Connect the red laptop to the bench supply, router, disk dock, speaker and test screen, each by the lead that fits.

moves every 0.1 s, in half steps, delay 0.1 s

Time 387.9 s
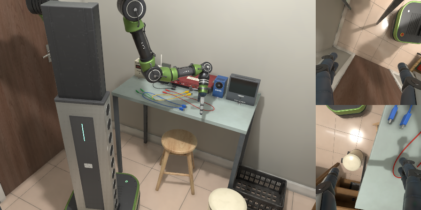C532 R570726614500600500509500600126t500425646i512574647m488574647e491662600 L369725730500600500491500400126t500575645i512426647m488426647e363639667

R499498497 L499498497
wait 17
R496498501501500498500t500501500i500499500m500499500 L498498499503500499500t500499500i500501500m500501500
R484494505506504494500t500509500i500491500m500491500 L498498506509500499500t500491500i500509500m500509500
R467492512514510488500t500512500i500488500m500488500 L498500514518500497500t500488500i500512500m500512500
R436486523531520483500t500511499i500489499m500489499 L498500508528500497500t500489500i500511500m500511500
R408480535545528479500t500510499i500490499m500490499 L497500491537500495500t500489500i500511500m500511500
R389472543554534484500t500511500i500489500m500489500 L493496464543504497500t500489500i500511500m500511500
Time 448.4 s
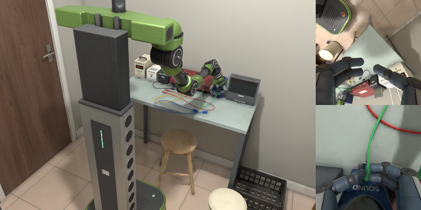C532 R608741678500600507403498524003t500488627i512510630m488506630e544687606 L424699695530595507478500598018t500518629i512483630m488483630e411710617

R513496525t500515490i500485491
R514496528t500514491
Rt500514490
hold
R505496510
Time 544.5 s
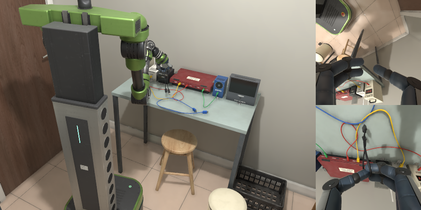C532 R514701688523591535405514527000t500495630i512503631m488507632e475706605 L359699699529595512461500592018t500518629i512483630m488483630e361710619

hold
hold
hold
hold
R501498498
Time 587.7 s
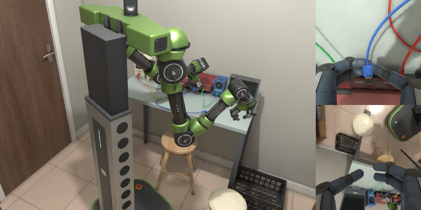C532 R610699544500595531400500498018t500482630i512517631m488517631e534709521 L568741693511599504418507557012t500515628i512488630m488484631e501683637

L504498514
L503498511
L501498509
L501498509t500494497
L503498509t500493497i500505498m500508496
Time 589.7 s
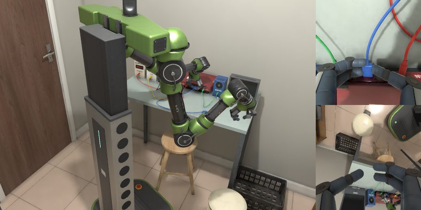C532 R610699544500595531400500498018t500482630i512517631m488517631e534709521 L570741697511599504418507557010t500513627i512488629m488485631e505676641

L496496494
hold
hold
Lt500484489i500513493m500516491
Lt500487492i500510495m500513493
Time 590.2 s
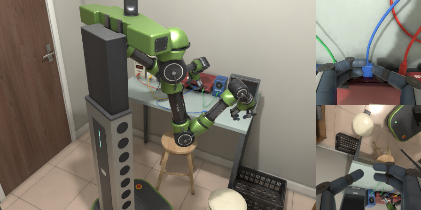C532 R610699545499595531400500498018t500482630i512517631m488517631e534709521 L570741697511599504418507557010t500514627i512489629m488485631e504679640

Lt500485490i500512494m500515491
Lt500483488i500513493m500517490
Lt500485490i500511494m500515491
L497498497t500494496i500503498m500506495
L496482494t500500501i500498501m500502499
L492456487500502500500t500503502i500496501m500500499
L494438462502512501500t500503502i500496501
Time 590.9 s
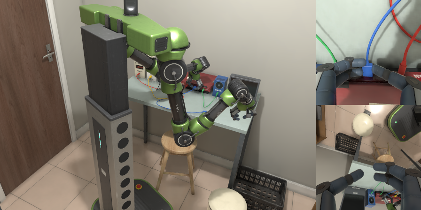C532 R610699544499595531400500498018t500482630i512517631m488517631e534709521 L570740697511599504418507557012t500515628i512488629m488484631e504679640

L499438426502526501500i500497501
L505458394503540503500
L514478374503546503500
L517492366503548503500
L520498363504550501500
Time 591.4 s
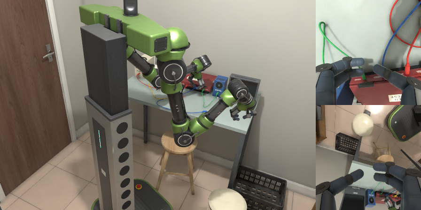C532 R610699544499595531400500498018t500482630i512517631m488517631e534709520 L571730679511599504433505574016t500518630i512484630m488484630e499687630

L518500363502550501500
L518500363502550501500
L518498363502550501500
L520498363504548501500
L518508367504548501500
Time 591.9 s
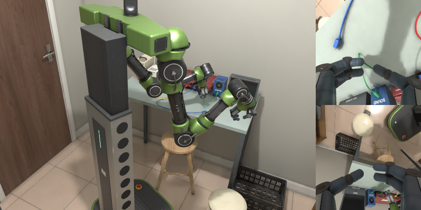C532 R610699544499595531400500498018t500482630i512517631m488517631e534709521 L576730649511599502464502593016t500518630i512484630m488484630e494695615

L518526375503548499500
L512544401503542499500
L508556437501530498500
L502550469500518500500
L499532489
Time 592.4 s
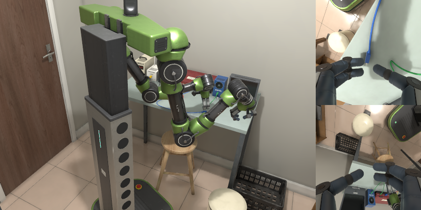C532 R610699544499595531400500498018t500482630i512517631m488517631e534709521 L579737628511599501493500600016t500518630i512484630m488484630e490699606

hold
hold
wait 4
L497498501
hold
L497498501
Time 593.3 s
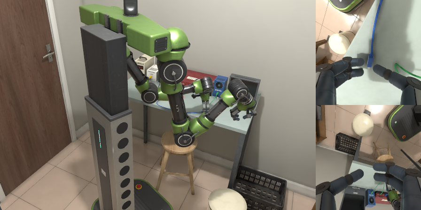C532 R610699544499595531400500498018t500482630i512517631m488517631e534709521 L579740627511599501496500600016t500518630i512484630m488484630e488699605

hold
L497498501
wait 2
L497506497509504499500
L496514492515510499500
L494520487521512499500
L494522487523512499500
L494524492530508499500
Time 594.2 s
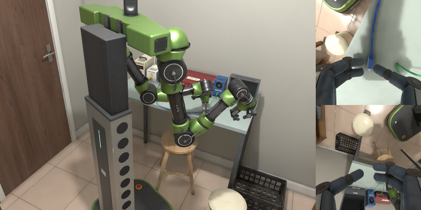C532 R610699544499595531400500498018t500482630i512517631m488517631e534709521 L579742626512599507500493600016t500518630i512484630m488484630e487700604

L497522497532504500500
L498514499526502498500
hold
L498508508
L499508516t500499500
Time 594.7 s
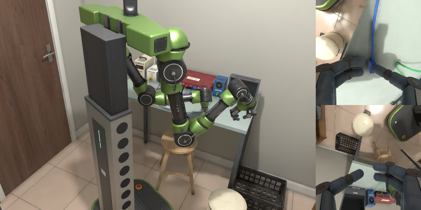C532 R610699544500595531400500498018t500482630i512517631m488517631e534709521 L579745626513596525503475597016t500517629i512484630m488484630e485701600

L498508520t500500501
L498510520
L498510518
L499512516497500501500
L498512514491500501500t500499501
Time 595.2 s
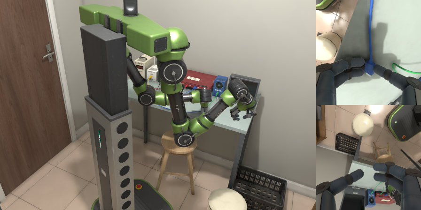C532 R610699544499595531400500498018t500482630i512517631m488517631e534709521 L579747629513596526503474596016t500517629i512484630m488484630e485701601

L498510514483500501500
L498508512470500501500m500500501
L497508509464500501500i500500501
L498510508470500501500t500498499
L498510506
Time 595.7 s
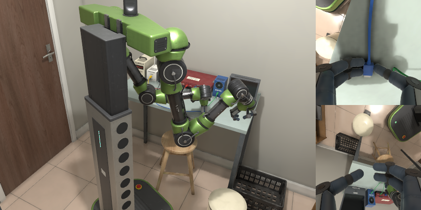C532 R610699544500595531400500498018t500482630i512517631m488517631e534709521 L579749631512598515504485599017t500518631i512484629m488483631e485701604

L497510501t500498499
Lt500496498i500502500m500503499
Lt500492496i500504499m500506497
Lt500490494i500507498m500508496
hold
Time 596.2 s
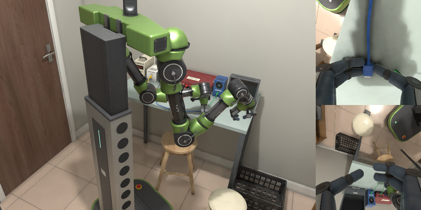C532 R610699544500595531400500498018t500482630i512517631m488517631e534709521 L579749631512599505504495600015t500516629i512484629m488484631e486700606

L497504503t500491496
L497496503i500506498
L495488503
L496480501
L496472501
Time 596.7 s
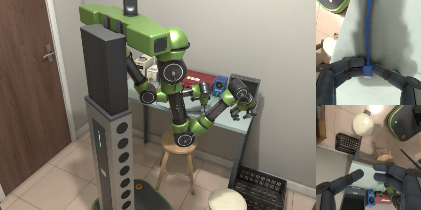C532 R610699544499595531400500498018t500482630i512517631m488517631e534709521 L579749632511599505504495600014t500515628i512484630m488484631e486701606

L496468499t500495498i500505498m500506497
L498466499
L498464499
L497470501t500495498
hold
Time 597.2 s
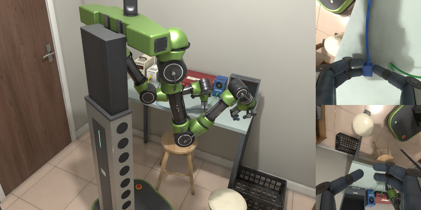C532 R610699544500595531400500498018t500482630i512517631m488517631e534709521 L579743631512599505504495600014t500515629i512484630m488484631e486700606

hold
hold
L498498499
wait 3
L494498504
L491498510500498500500t500495498i500506497 B500498497
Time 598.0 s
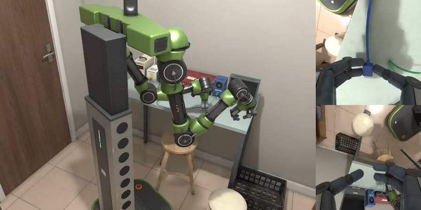C532 R610699544499595531400500498018t500482630i512517631m488517631e534709521 L579740631512599505504495600015t500515629i512484630m488484631e487700606

L483498520 B499495494
L478498529500496500500 B499492492
L472498535500494500500 B499489491
L467498544500494500500 B499487488
L462500553500494500500 B498486486
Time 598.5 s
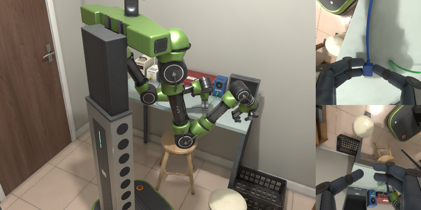C532 R611699540500595531400500500018t500482630i512517631m488517631e535709516 L579740631512599505504495600015t500516629i512484630m488484631e487701604

L456500557500494500500 B498486486
L453498560501492498500 B498486486
L453498560502492501500 B499485485
L455498559502492501500 B499486485
L461500555502494501500 B499487487
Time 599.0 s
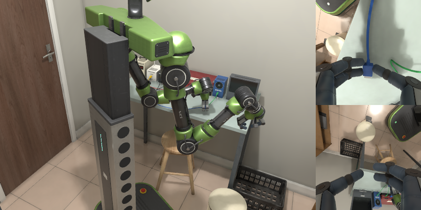C532 R615699525502595531400500505018t500482630i512517631m488517631e537709506 L580740630512599504504495600015t500516629i512484630m488484631e488704600

L463500549500494500500 B498488488
L467498542 B499490490
L472498533500496500500 B499493493
L482500523 B499495496
L489500515500498500500
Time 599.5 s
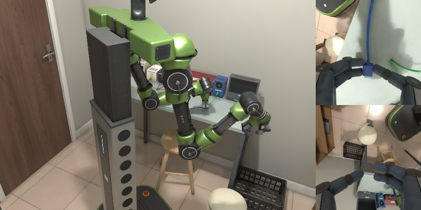C532 R618699513503595531400500509018t500482630i512517631m488517631e539709498 L580740630512599505504495600015t500516629i512484630m488484631e489706596

L491498510500498500500 B501500498
L489498507 B501500497
L486498510500498500500 B501499496
L484498511500496500500t500496499i500506496 B502497495
L478498516 B502497492
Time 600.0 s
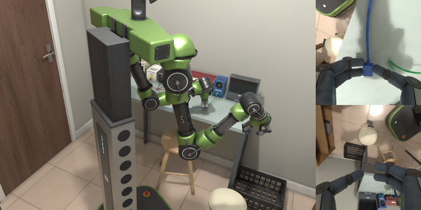C532 R618699511503595531401500510018t500482630i512517631m488517631e539709497 L579740632512599505504495600015t500516629i512484630m488484631e489706596

L475500519500496500500 B502496490
L469500524500494500500 B503496489
L462498527501494498500 B504495487
L458498531500492500500 B504495486
L455500534500492500500 B504494484
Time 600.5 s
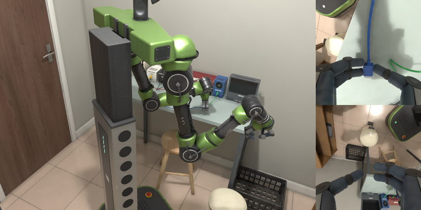C532 R619699505504595531401500514018t500482630i512517631m488517631e540709493 L580740631512599505504495600015t500517630i512484629m488484630e490707595

L453498535500492500500 B504494483
L447498539500492500500 B505493482
L444498543502490501500 B505493480
L441500544502490501500 B506493479
L439500545500490500500 B506492478
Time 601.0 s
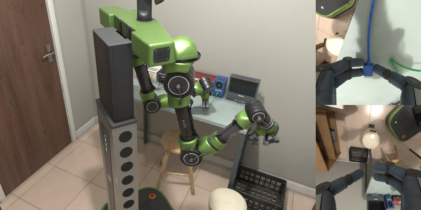C532 R621699493507595530402500521018t500482630i512517631m488517631e541709487 L580740630512599505504495600015t500517630i512484629m488484630e491709593

L436500548500490500500 B506491478
L435500550500488500500 B506491477
L433498552502488501500 B506492476
L432498553500488500500 B506492476
L430500553500488500500 B506491476
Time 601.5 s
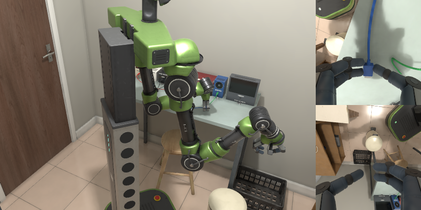C532 R622699478509595530404500529018t500482630i512517631m488517631e542709480 L581740630512599505505495600015t500517630i512484629m488484630e493710589

L430500553500488500500 B506491476
L430500553502488501500t500494497m500504498 B507491475
L430498553502488501500 B507491475
L432498553502488501500 B506491476
L433500552500488500500 B506491477
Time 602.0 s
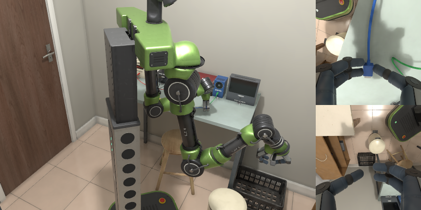C532 R622699462512595529407500538018t500482630i512517631m488517631e542709471 L581740630512599505506495600015t500516630i512484629m488484630e495711584

L433498552500488500500 B506491477
L433498550500488500500 B506492477
L438500547502488501500 B506492478
L441500546502488501500 B506492479
L443500545502490501500 B505493481
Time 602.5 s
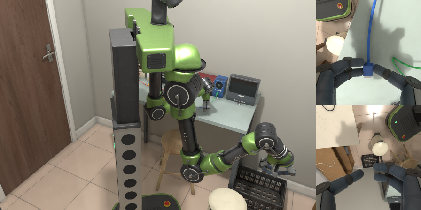C532 R620699448514595528411500546018t500482630i512517631m488517631e542709463 L581740629512599504505495600015t500516630i512484629m488484630e497711577

L446498541499490502500 B504494482
L449498540500492500500 B504494483
L452498537500492500500 B504494484
L455500534502492501500 B504494485
L461500529 B504495487
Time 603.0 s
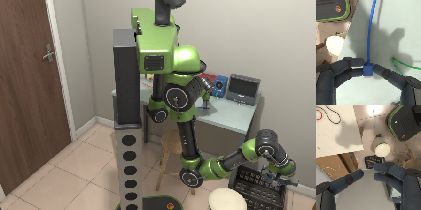C532 R618699437516595527414500551018t500482630i512517631m488517631e541709457 L581740630512599504505495600015t500516630i512484629m488484630e500711571

L466500527500494500500 B503496489
L471500524500494500500 B503497490
L474500521 B502497492
L480500517 B502498494
L486500512500498500500 B501498496
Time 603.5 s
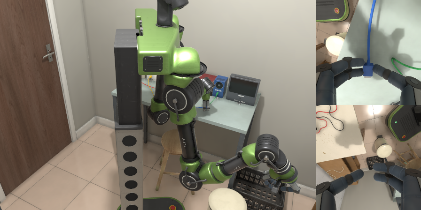C532 R617699429517595526416500555018t500482630i512517631m488517631e540709453 L581740630512599505505495600015t500516630i512484629m488484630e503710567

L489498507 B501499497
hold
hold
hold
L523490501499490497500
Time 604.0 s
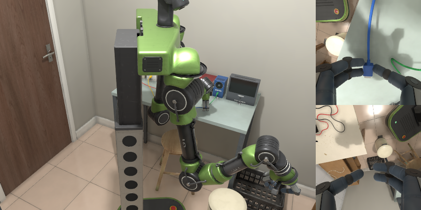C532 R616699428518595526417500556018t500482630i512517631m488517631e540709452 L581740630512599505505495600015t500516630i512484629m488484630e503710565

L546480500499478496500
L570472500497468495500
L580468501497464495500
L583468502496462492500
L585470505498462493500
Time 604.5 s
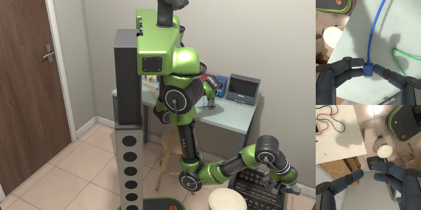C532 R616699428518595526417500556018t500482630i512517631m488517631e540709452 L589737630513599505492496600015t500516630i512484629m488484630e513711572

L585476509498462493500
L585482515498462493500
L585490524498462493500
L583498529498462493500
L581506535501462492500
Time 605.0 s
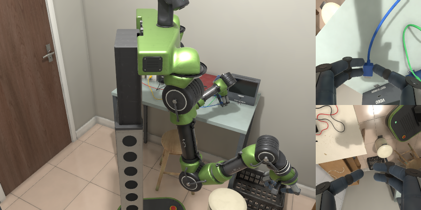C532 R616699428518595526417500556018t500482630i512517631m488517631e540709452 L609732633517598509462498592015t500516630i512484629m488484630e532709580

L580510539501462492500
L580512539502462492500
L577512540502462492500t500493497i500507496m500505499
L570512536502466492500t500492496i500508495m500505498
L559510532502470494500i500509494m500506497
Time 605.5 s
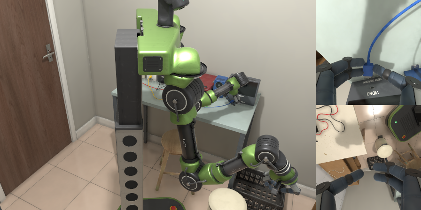C532 R616699428518595526417500556018t500482630i512517631m488517631e540709452 L627734641518597514437500578015t500516630i512484629m488484630e550702587

L537506521501480496500
hold
Li500509495m500506498
hold
hold
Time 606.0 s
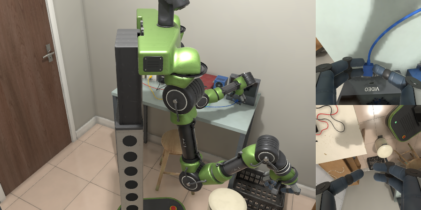C532 R616699428518595526417500556018t500482630i512517631m488517631e540709452 L635736645518597518427501569015t500516630i512484629m488484630e559697591

L498498499
hold
hold
L499498497
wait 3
L509508511495488503500
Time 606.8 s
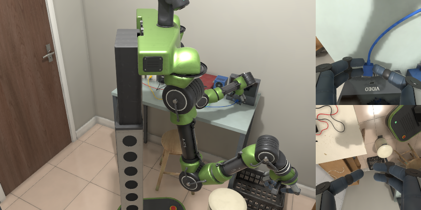C532 R616699428518595526417500556018t500482630i512517631m488517631e540709452 L635736645519597518427502569015t500516630i512484629m488484631e559697591

L521518526489478507500
L531522540486468512500
L534522545486464512500
L530516544486470510500
L522508541492480506500
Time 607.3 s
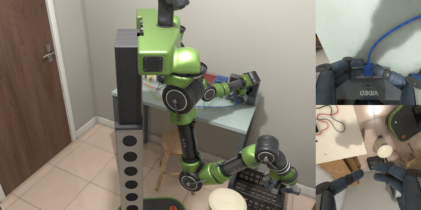C532 R616699428518595526417500556018t500482630i512517631m488517631e540709452 L640740650511599513417502556015t500516630i512484629m488484631e569688597

L512500527495490503500
hold
hold
hold
hold
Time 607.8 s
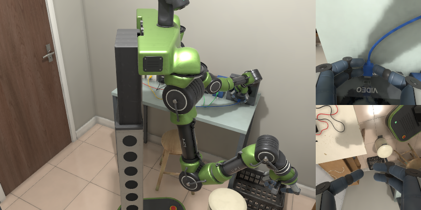C532 R616699428518595526417500556018t500482630i512517631m488517631e540709452 L643741655507599510412501548015t500516630i512484629m488484631e577679603

L499498502503500499500
L503496505503500497500
L503496509
L506496513503500499500
L506498515
L504498512
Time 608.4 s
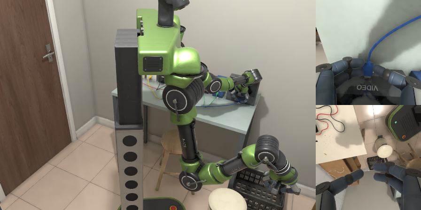C532 R616699428518595526417500556018t500482630i512517631m488517631e540709452 L644741657508599511412502548015t500516630i512484629m488484631e577679604

L503498509
L503498509
L503498509
L503498509
hold
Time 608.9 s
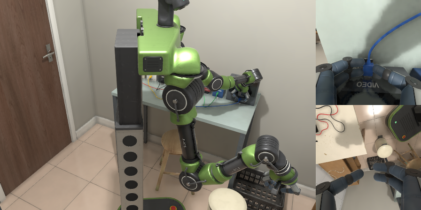C532 R616699428518595526417500556018t500482630i512517631m488517631e540709452 L645741659508599512412501548014t500516630i512484629m488484631e579676605

hold
hold
hold
Li500508495m500507496
hold
Lt500489494i500510494m500509496
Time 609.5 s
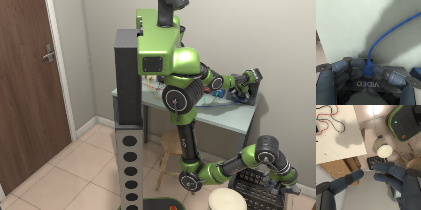C532 R616699428518595526417500556018t500482630i512517631m488517631e540709452 L645741659508599512412501548014t500516630i512485629m488484631e579675606

Lt500483489i500515491m500513493
L502496507t500481487i500516490m500515492
L504496512t500481487i500517490
L508496520
L511496525
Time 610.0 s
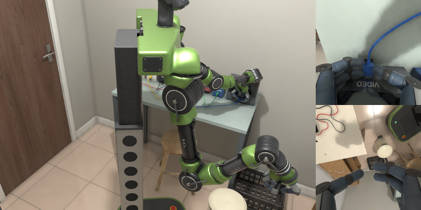C532 R616699428518595526417500556018t500482630i512517631m488517631e540709452 L645741659508599511413501548013t500515629i512484629m488485630e579675606

L512496527t500480485i500515493m500515491
hold
hold
L504498508
L499498502
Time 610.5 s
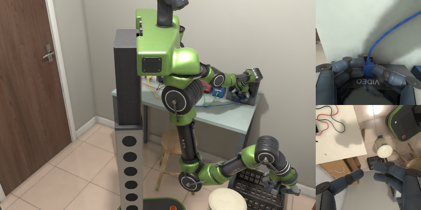C532 R616699427518595526417500556018t500482630i512517631m488517631e540709452 L646741661507599511413501548013t500515628i512484629m488485630e581671607

L497498497
L496498494
hold
hold
hold
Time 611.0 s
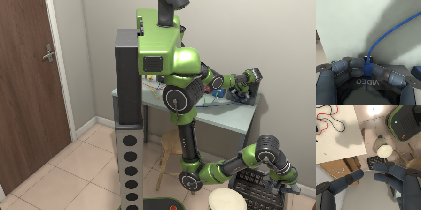C532 R617699428517595526417500556018t500482630i512517631m488517631e540709452 L645741661508599512412502548013t500514628i512484629m488484630e580675606

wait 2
Lt500486491i500511494m500512494
L497496497t500496498i500504499m500504499
L494476492502502501500t500501500i500499500m500499500
L490454484503506499500
L485442476507512498500t500501499i500498500m500499499
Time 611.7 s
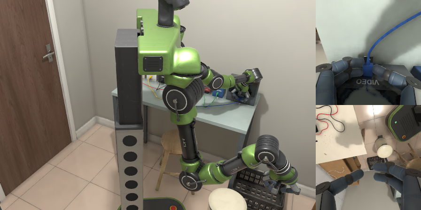C532 R616699428518595526417500556018t500482630i512517631m488517631e540709452 L645740660508599512413501549015t500516629i512484630m488483631e579675606

L478444470509516497500t500505500i500495500m500495500
L475452468511520497500t500507501i500494501m500494500
L473456468511522497500t500506501
L471460465511522497500t500504501
L468464462511522497500
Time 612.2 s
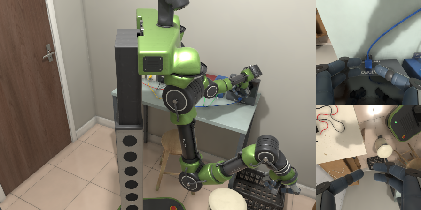C532 R616699428518595526417500556018t500482630i512517631m488517631e540709452 L642730655511598516418500557025t500521629i512479630m488479631e571686599

L465468459512522496500
L463470458512522496500
L465470459513522494500
L464470461511522493500
L465470459511522493500
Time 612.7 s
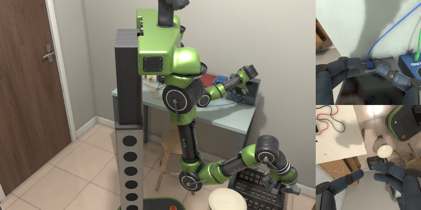C532 R616699428518595526417500556018t500482630i512517631m488517631e540709452 L635722647518596523430497571029t500524629i512477631m488477631e561696591

L465470459510524495500
L463468458511524493500
L463468458511524493500
L472476470508516494500
hold
